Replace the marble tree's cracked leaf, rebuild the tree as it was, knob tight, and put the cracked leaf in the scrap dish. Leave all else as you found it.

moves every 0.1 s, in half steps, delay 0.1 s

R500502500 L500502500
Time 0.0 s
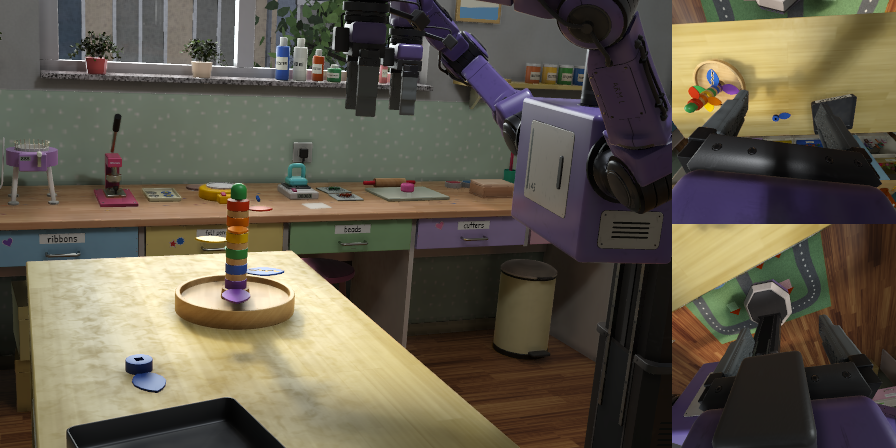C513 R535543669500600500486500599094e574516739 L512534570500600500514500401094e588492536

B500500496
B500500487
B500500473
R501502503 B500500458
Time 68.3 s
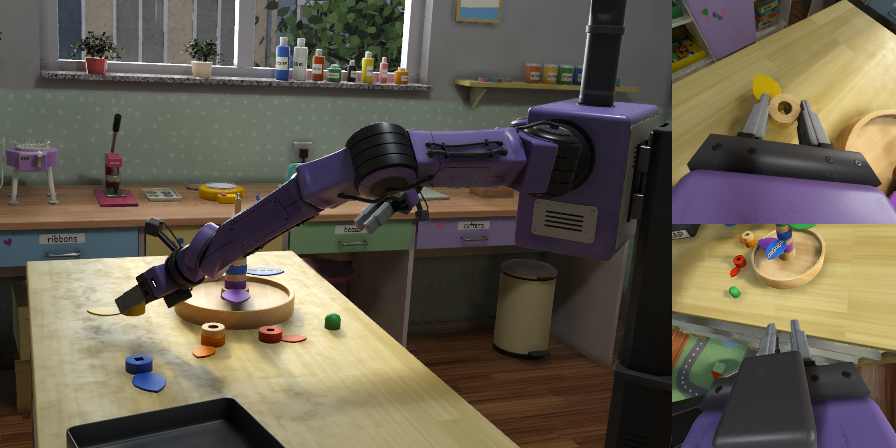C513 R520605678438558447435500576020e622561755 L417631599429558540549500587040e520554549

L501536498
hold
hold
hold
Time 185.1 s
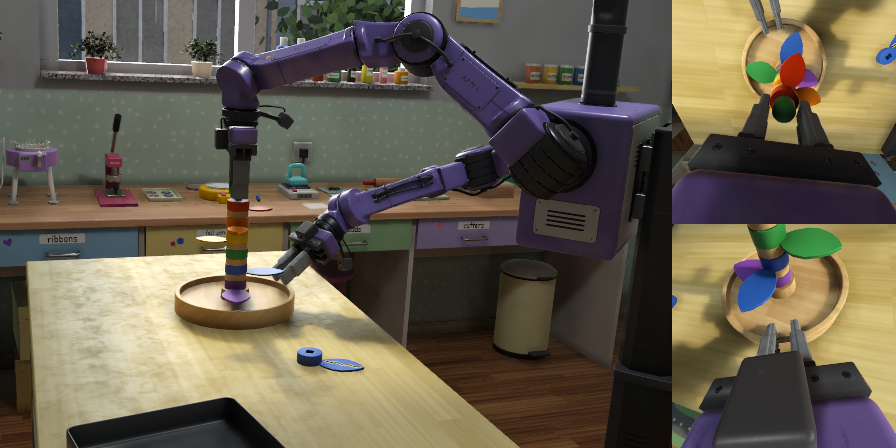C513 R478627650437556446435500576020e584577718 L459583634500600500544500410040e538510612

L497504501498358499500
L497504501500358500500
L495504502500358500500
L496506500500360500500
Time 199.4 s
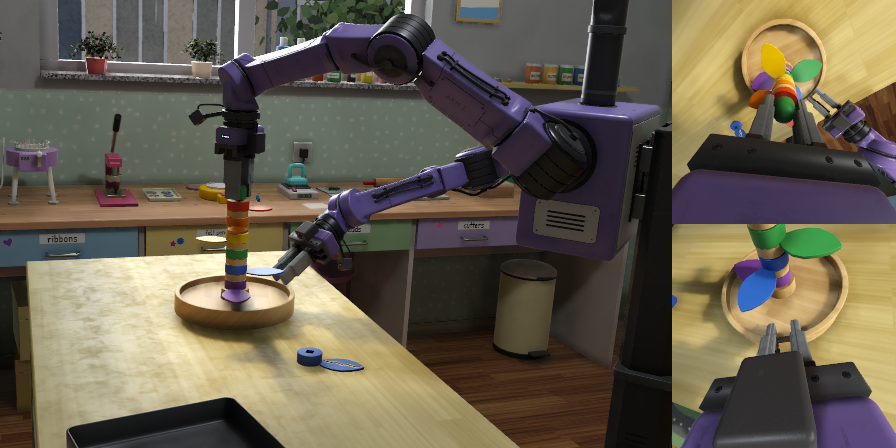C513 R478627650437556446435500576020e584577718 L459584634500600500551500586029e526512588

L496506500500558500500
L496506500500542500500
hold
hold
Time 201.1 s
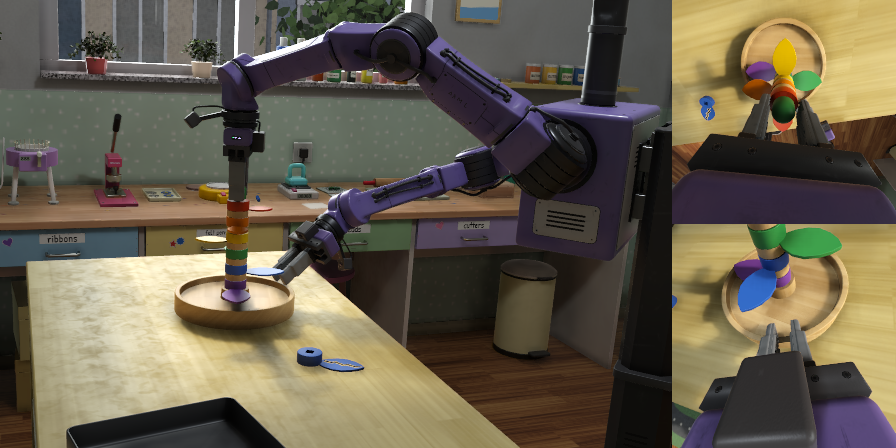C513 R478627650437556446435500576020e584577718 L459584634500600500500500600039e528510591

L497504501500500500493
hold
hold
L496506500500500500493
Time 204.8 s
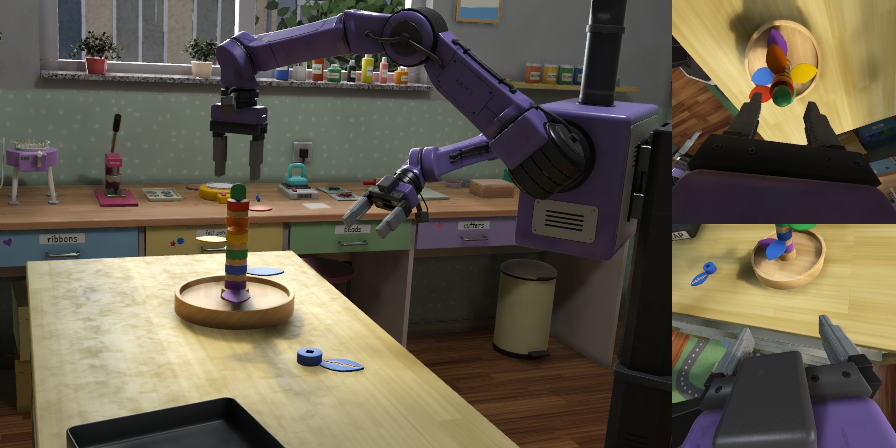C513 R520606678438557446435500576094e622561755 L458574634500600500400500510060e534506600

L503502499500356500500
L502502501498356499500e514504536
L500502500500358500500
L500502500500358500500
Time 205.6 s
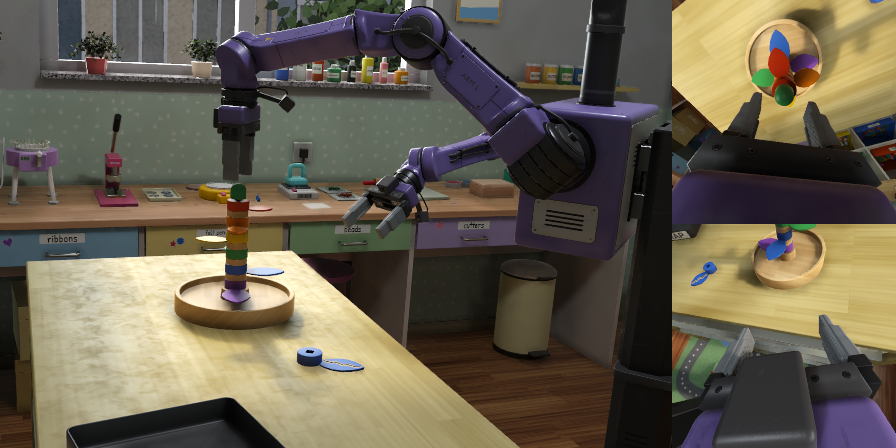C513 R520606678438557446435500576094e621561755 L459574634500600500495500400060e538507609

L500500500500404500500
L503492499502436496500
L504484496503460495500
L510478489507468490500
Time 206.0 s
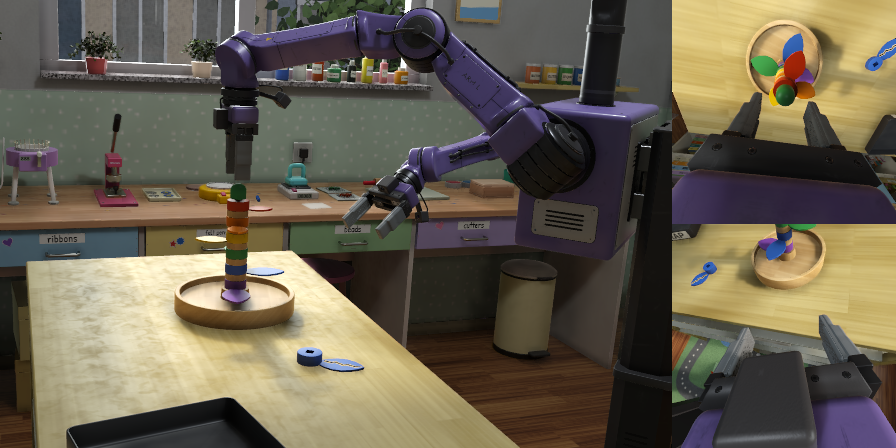C513 R520606678438557446435500576094e621561755 L459573634501600500540500408060e538507610

L520478478511466487500e504484482
L531492464514462485500
L540508451515458483500
L547524441517456484500
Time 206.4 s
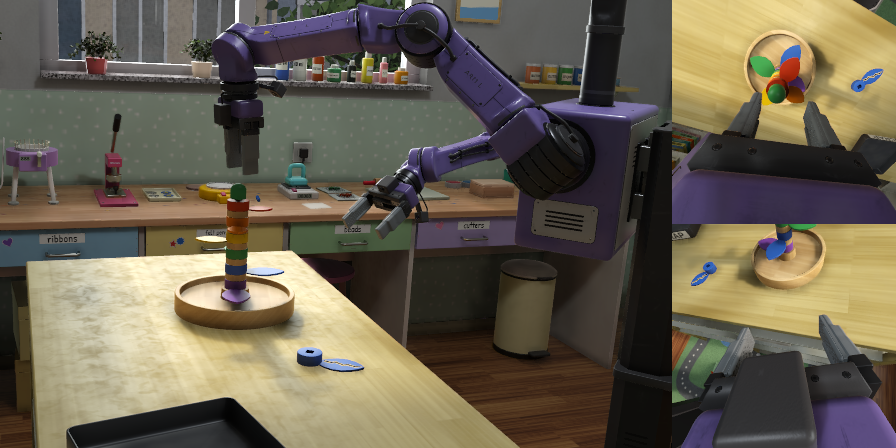C513 R520606678438557446435500576094e621561755 L463571629508599508557502418060e539504607

L550530435517456484500
L551534434519456485500
L550536435519456485500
L546540438520456487500
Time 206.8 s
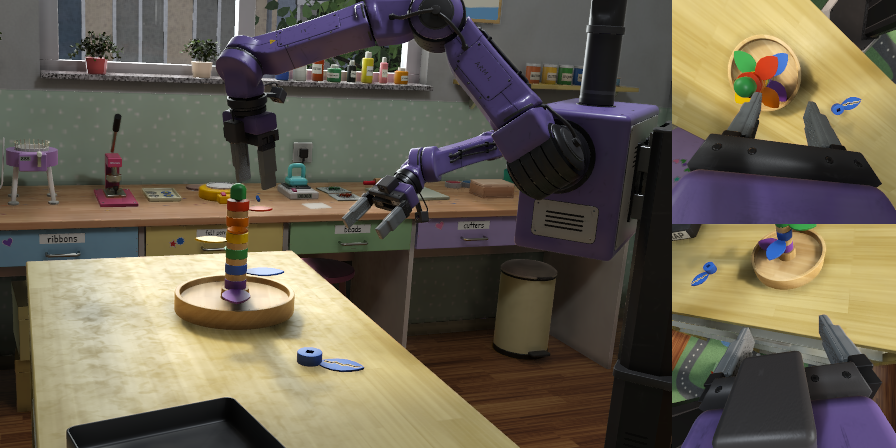C513 R520606678438557446435500576094e621561755 L471576619513597521576504436060e543497600

L545542440520456487500
L543546441521454490500e514476462
L542548443521454490500
L539552443521454493500
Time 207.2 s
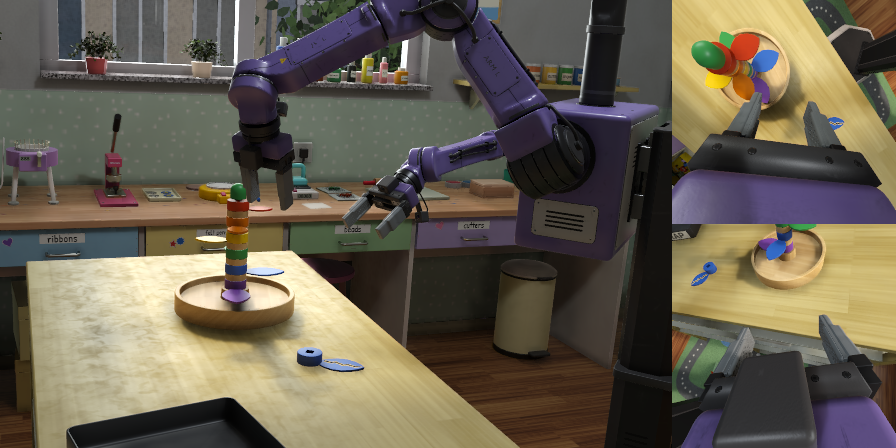C513 R520606678438557446435500576094e622561755 L478583609511593535591505458060e545493594

L537554447521456495500
L535558448522456495500
L532560449521456497500
L530564452522456500500
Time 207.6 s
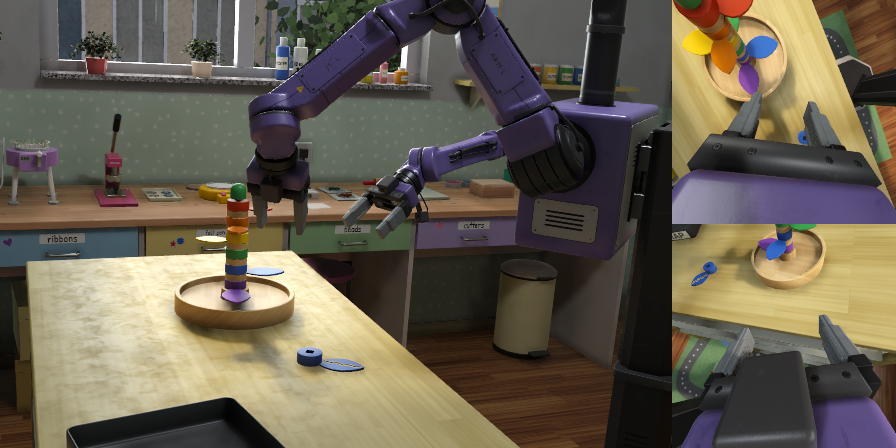C513 R520606678438557446435500576094e621561755 L483591600503587549598506483060e546491585

L527566453521456502500e492504436
L527570455523456503500e489510428
L527570455523456503500e486516420
L525572454522454504500e487522409
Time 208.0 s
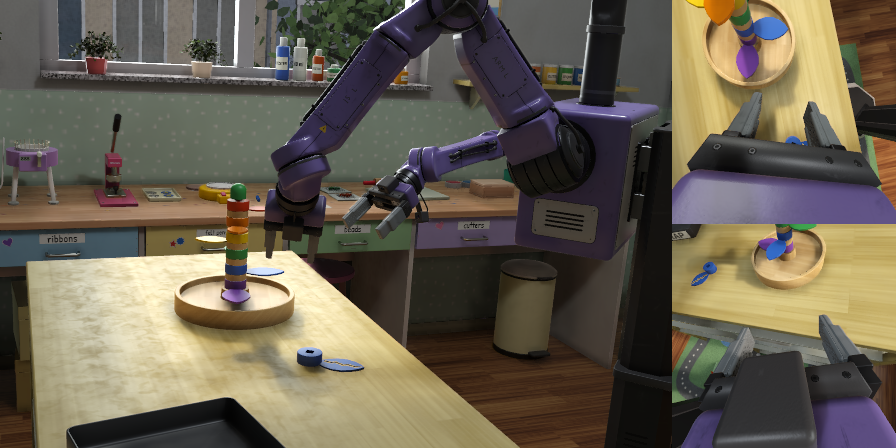C513 R520606678438557446435500576094e622561755 L488602593489580559599507509060e543493573

L524570456524456505500e489530401
L523570453524456505500
L525570454524456505500
L525572454523456503500e487554409
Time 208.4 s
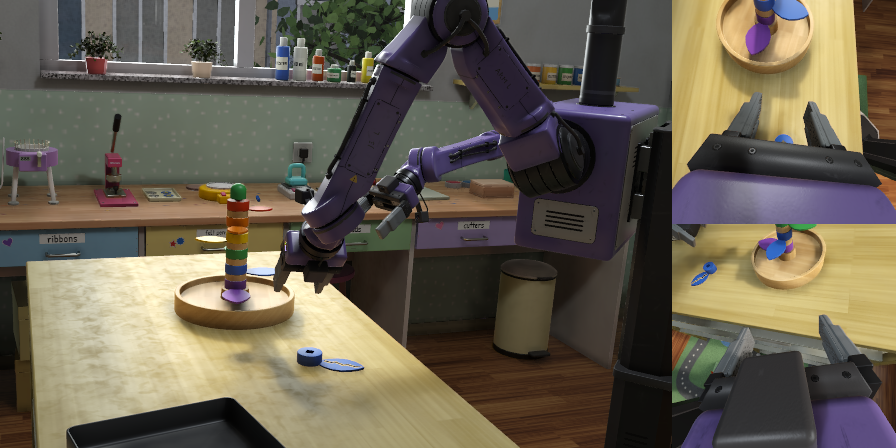C513 R520606678438557446435500576094e621561755 L491613585471571565594507534060e541499556

L525572454523456503500e484560419
L523570453521456503500e483564431
L522566455521458503500e484566438
L518554464516466503500e488556452
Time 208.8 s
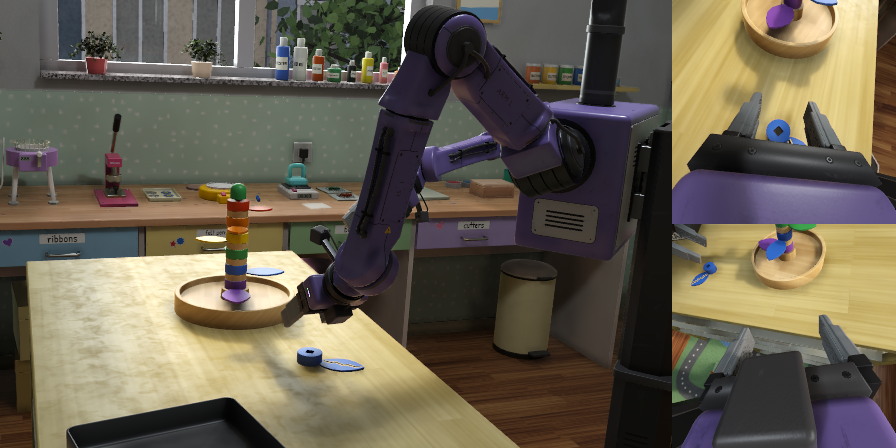C513 R520606678438557446435500576094e622561755 L495625578454562564582502557060e538509543

L513540473512474504500e493542465
L508524484e499524479
hold
hold
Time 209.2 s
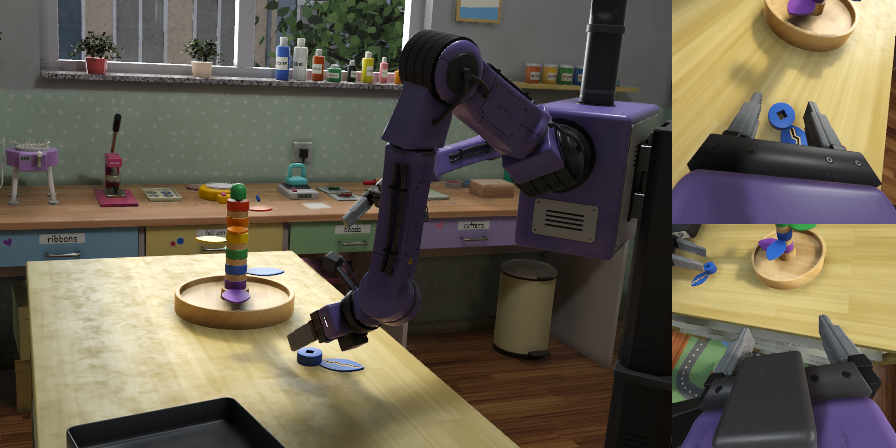C513 R520606678438557446435500576094e621561755 L497630574446557561575501566060e538515538

hold
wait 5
L502498501
hold
L503498499
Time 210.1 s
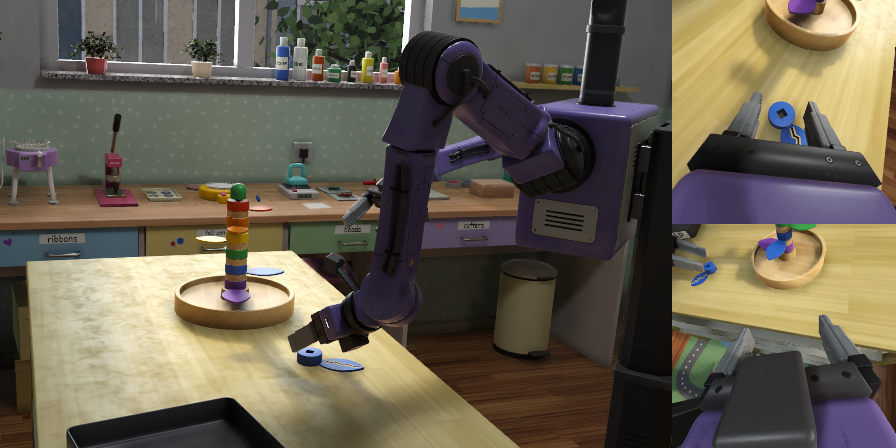C513 R520606678438557446435500576094e621561755 L497629574446558561575500566060e538515538

hold
hold
hold
L496514503502500501500
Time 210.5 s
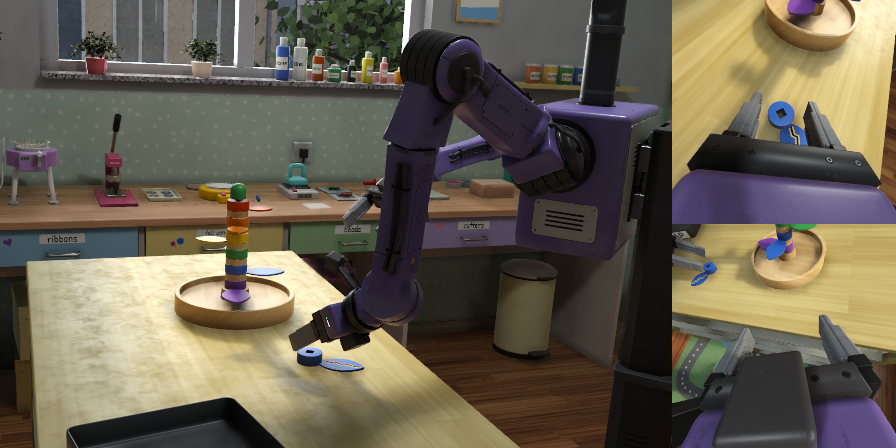C513 R520606678438557446435500576094e621561755 L497629574446558561575500566060e538515538

L495526506
L495536506
L496534504
L497524501
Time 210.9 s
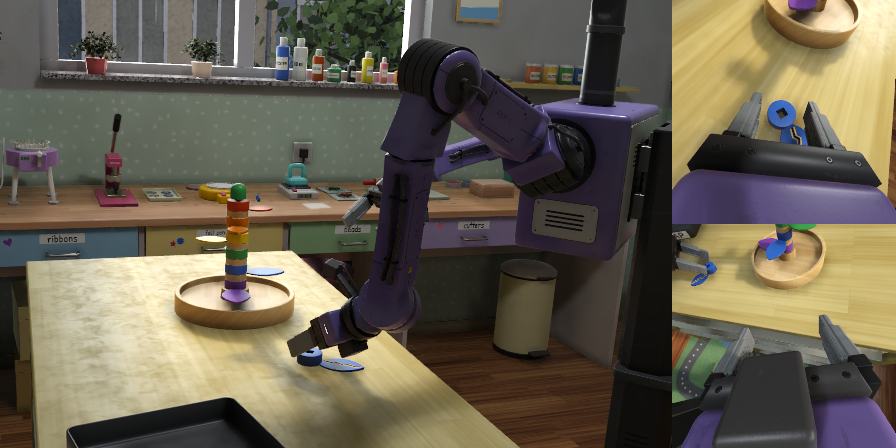C513 R520606678438557446435500576094e621561755 L496633575446557562575500566060e537520536

L499514502
hold
hold
hold
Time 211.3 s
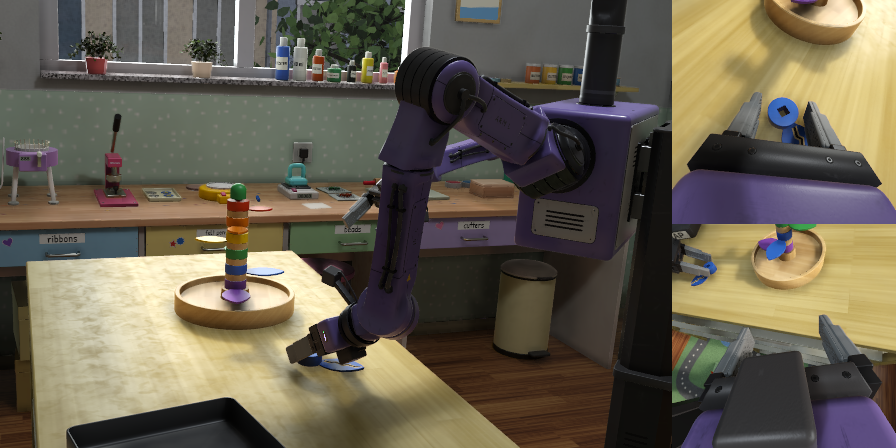C513 R520606678438557446435500576094e621561755 L496635575446557562575500566060e536521535

L500502500501500498460
L500502500501500498460
L500502500500500500460
L500502500500500500490
L500502500500500500490
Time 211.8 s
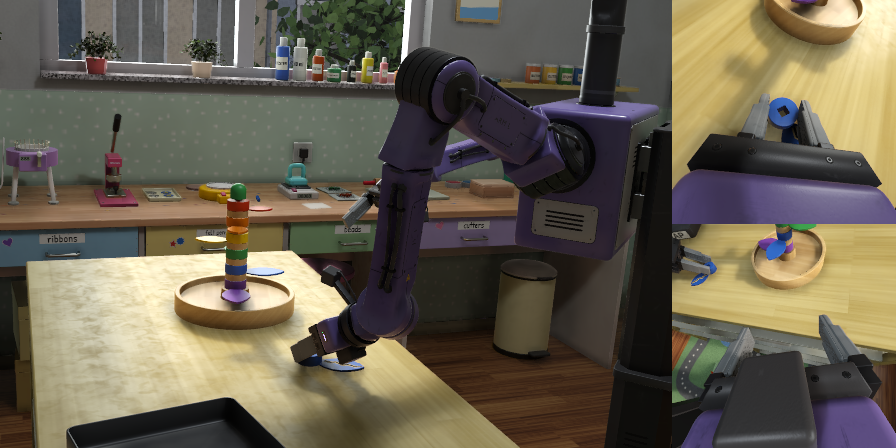C513 R520606678438557446435500576094e621561755 L496635575446557562575500566040e536521535

L500502500500500500490
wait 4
L502486501
L500470500500498500500
L497444496500494500500
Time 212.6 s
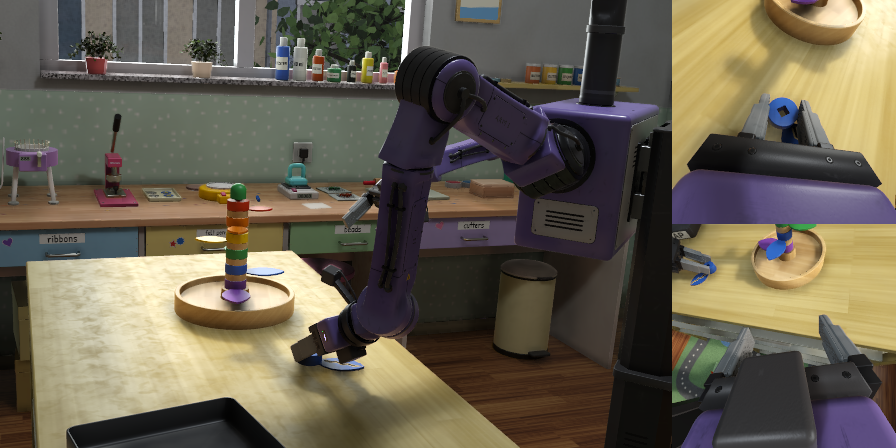C513 R520606678438557446435500576094e621561755 L496633575446557562575500566040e537519536

L494434486500488500500e516428544
L480442459500480500500e511438546
L466464428500476500500e506464528
L453486397500472500500e497490514
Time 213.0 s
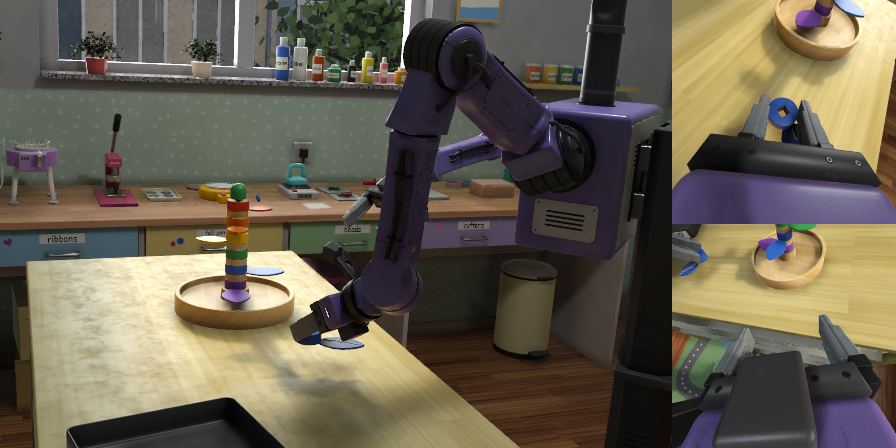C513 R520606678438557446435500576094e621561755 L494623570441557557569500572040e539510542

L445498377500470500500e493504505
L441502366500468500500e492512498
L441500366500466500500e497516487
L442500364499466502500e502518479
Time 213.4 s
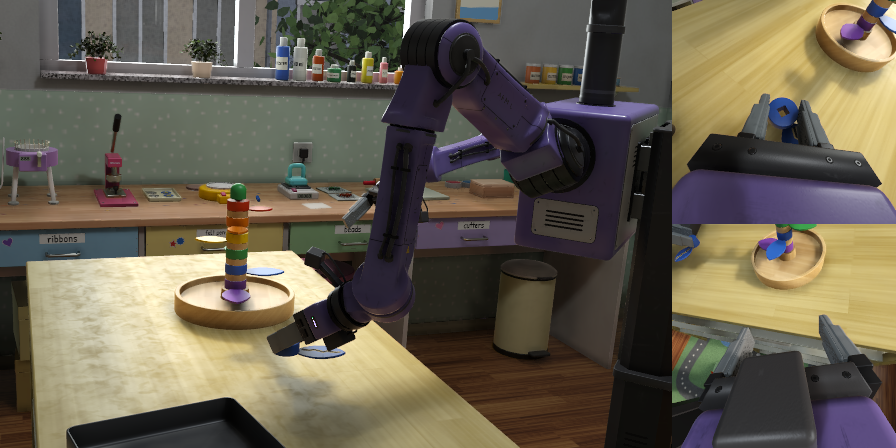C513 R520606678438557446435500576094e621561755 L485623550432557546556499583040e538511542

L443500363499466502500e503522475
L443502363500466500500e503524475
L443502363500466500500e501526476
L442500364500466500500e501530476
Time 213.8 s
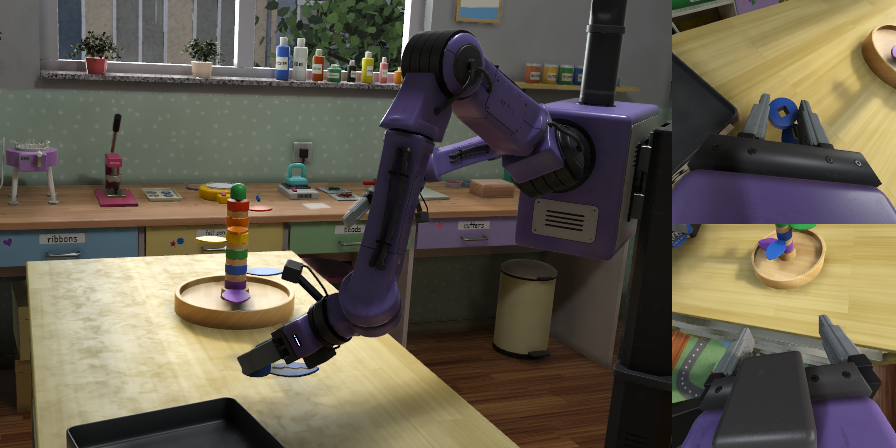C513 R520606678438557446435500576094e622561755 L475622527425557533539499592040e538516537

L443500363497466501500e499534475
L445500363500466500500e499538475
L445500363500466500500e496542476
L445502363500466500500
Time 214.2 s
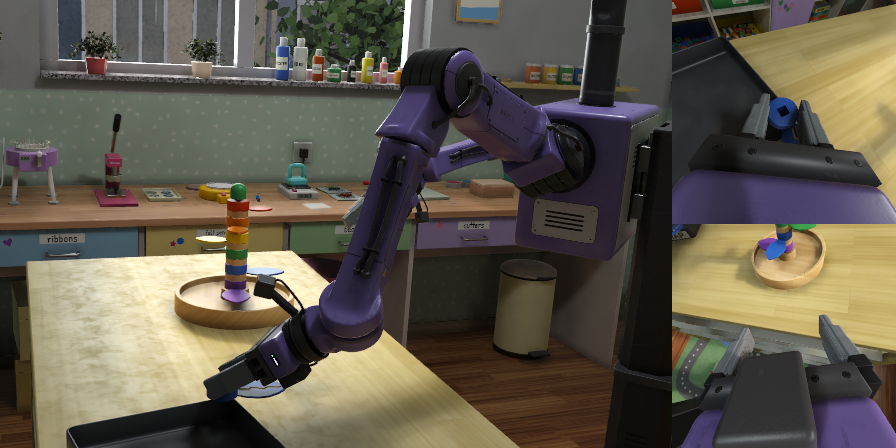C513 R520606678438557446435500576094e622561755 L466622505420557519522499598040e538522533

L445500363497466501500
L446500366497466501500
L450500375498468499500
L459500397500474500500
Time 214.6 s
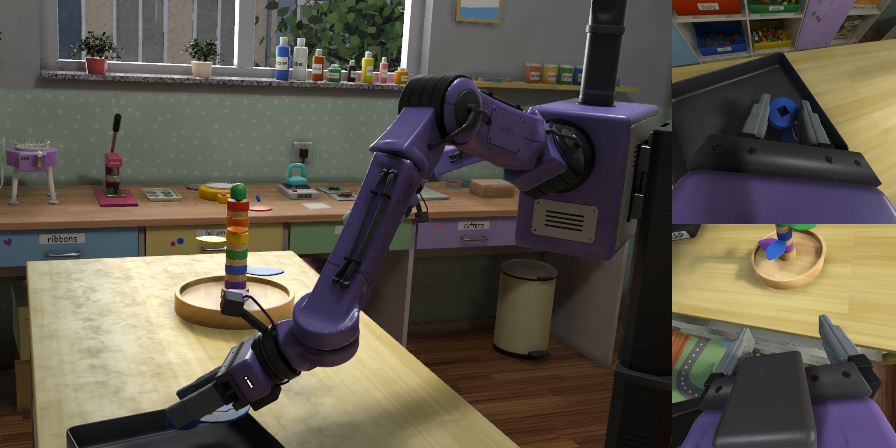C513 R520606678438557446435500576094e622561755 L456622484418557504504499600040e538531528

L473502424500480500500
L484502456
hold
hold
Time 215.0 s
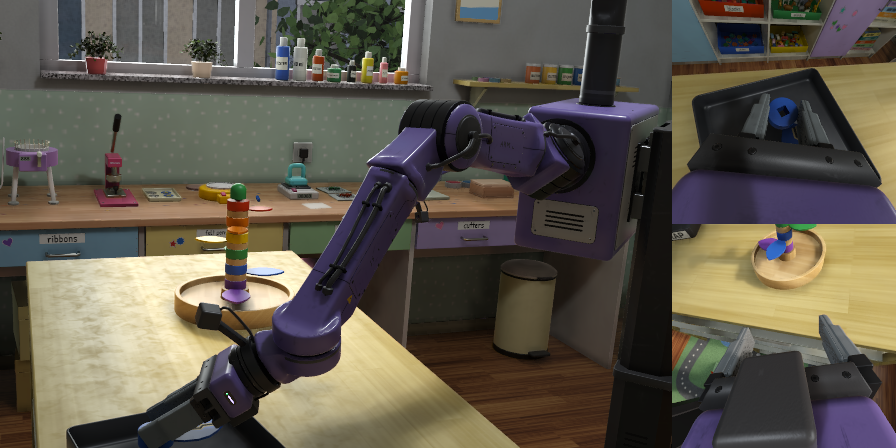C513 R520606678438557446435500576094e621561755 L453622474418557497496499600040e538537526

hold
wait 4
L502514501
L502528501500502500500
L502552501
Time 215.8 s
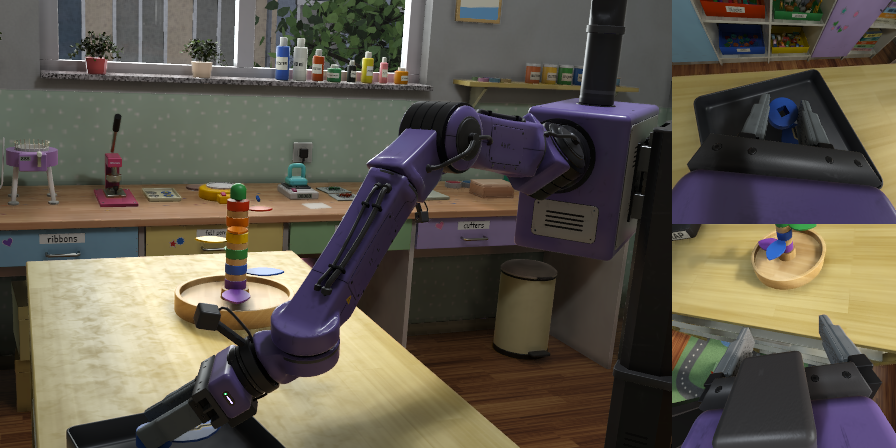C513 R520606678438557446435500576094e621561755 L453622474418557497495499600040e538538525

L500564500
L503562499
L501546498
hold
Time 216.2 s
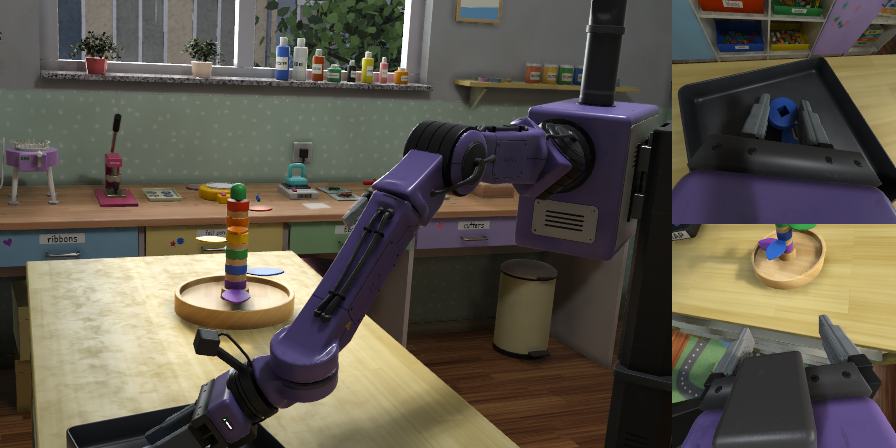C513 R520606678438557446435500576094e622561755 L453632474418557497496499600040e541546522

hold
L500504500
hold
hold
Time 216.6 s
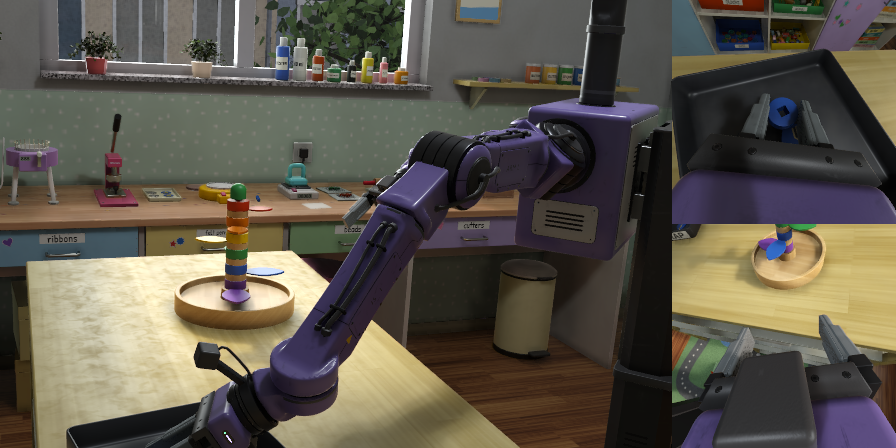C513 R520606678438557446435500576094e621561755 L453634474418557497496499600040e541548521

hold
L500502500
L500502500500500500520
hold
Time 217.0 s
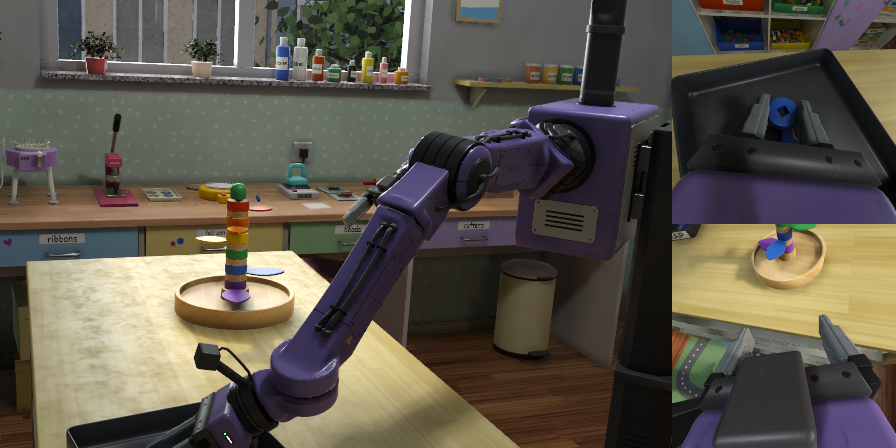C513 R520606678438557446435500576094e621561755 L453634474418557497496499600055e541548521

hold
hold
L500500500
L500490500
L499476502500500500534
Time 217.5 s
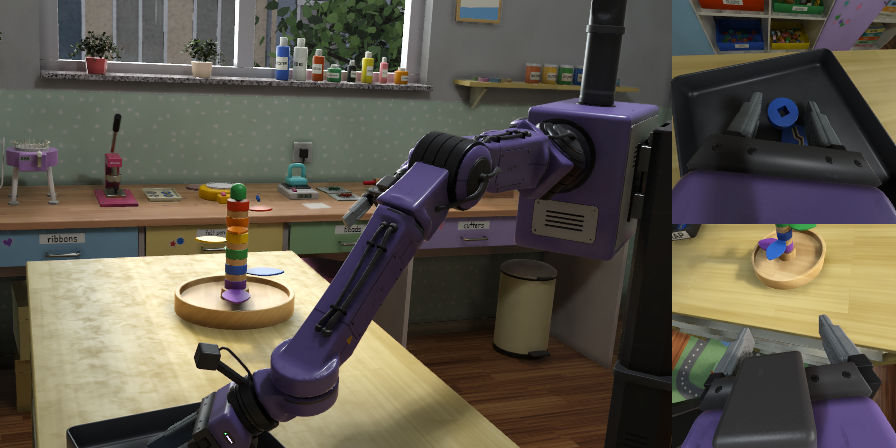C513 R520606678438557446435500576094e621561755 L453633474418557497496499600060e541547522

L502448505
L510422512
L528406525
L547402536
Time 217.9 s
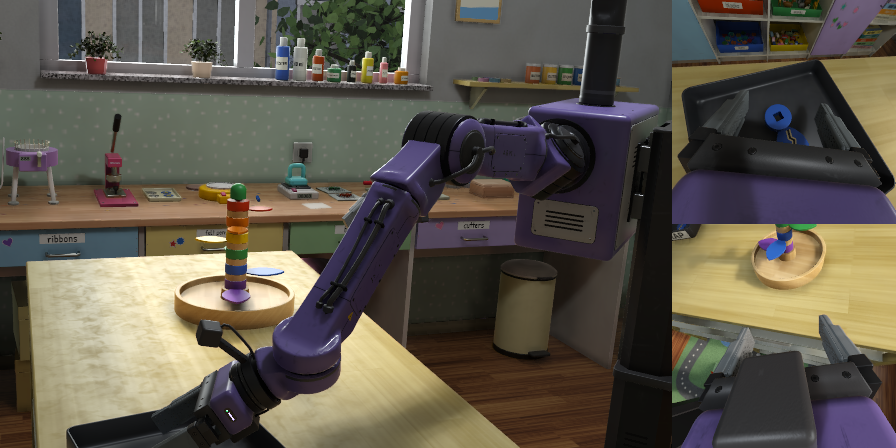C513 R520606678438557446435500576094e621561755 L454623476418557498497499600094e539536526

L560410545
L564420547
L552442539e509418545
L537460529e500444540
